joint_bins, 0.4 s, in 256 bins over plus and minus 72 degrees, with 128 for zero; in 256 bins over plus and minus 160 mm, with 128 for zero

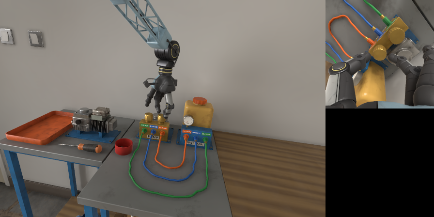R joints 34 61 22 67 -23 56 -67, 844 -329 155, 0 0 -100, 55 84 0, 43, tips 0 -34 175, 30 109 169, 0 32 178, -30 111 168. Torso joints 627. Camera 166 -672 457, 84 42 -35, 48 -88 8

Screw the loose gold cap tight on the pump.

135 131 142 128 115 131 65 76 128 127 129 128 136 122 128 128 128 128 132 125 128
